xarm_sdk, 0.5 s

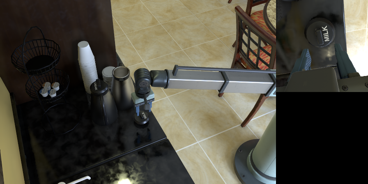R 498 -814 97, 0 0 -100, -69 72 0, 50. Camera 1251 -520 1142, -61 -26 -75, -36 93 -2
arm.set_servo_cartesian([497.6, -814.3, 97.0, -179.9, 0.1, -136.2])
arm.set_gripper_position(454)

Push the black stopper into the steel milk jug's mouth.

arm.set_servo_cartesian([493.7, -818.5, 90.2, -180.0, 0.2, -136.2])
